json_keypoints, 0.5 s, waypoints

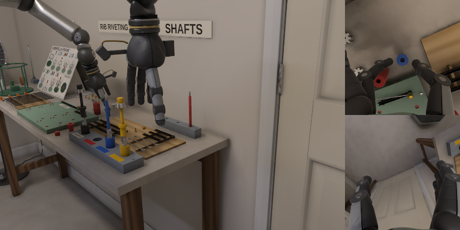R 483 -372 274, 0 0 -100, 0 100 0, 126, tips 0 -75 145, 23 74 147, 0 74 147, -23 74 147. L 489 447 62, 27 1 -96, -10 -99 -4, 38, tips 0 29 145, 23 -102 129, 0 -27 147, -23 -103 129. Base. Camera 325 -989 465, 30 90 -32, 94 -33 -4
{"right": {"points": [483.1, -371.9, 394.4, 482.9, -445.0, 274.4, 482.9, -298.9, 274.3], "thumb": [0.0, -75.3, 145.1], "index": [23.0, 73.6, 146.7], "middle": [0.0, 73.6, 146.7], "ring": [-23.0, 73.6, 146.7]}, "left": {"points": [456.9, 445.5, 177.7, 486.7, 417.7, 61.1, 492.3, 475.5, 63.2], "thumb": [0.0, 28.6, 144.9], "index": [23.0, -102.3, 129.1], "middle": [0.0, -27.2, 146.6], "ring": [-23.0, -102.7, 129.1]}, "base": [0.0, 0.0, 0.000]}

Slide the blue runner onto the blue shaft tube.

{"right": {"points": [483.5, -371.8, 394.3, 483.3, -444.7, 274.2, 483.3, -298.6, 274.4]}, "left": {"points": [456.8, 445.6, 154.9, 487.3, 424.4, 38.6, 491.6, 468.9, 40.2], "thumb": [0.0, 21.4, 144.8], "index": [23.0, -101.8, 129.9], "middle": [0.0, -19.6, 146.5], "ring": [-23.0, -102.6, 129.2]}, "base": [-0.1, -0.1, 0.000]}
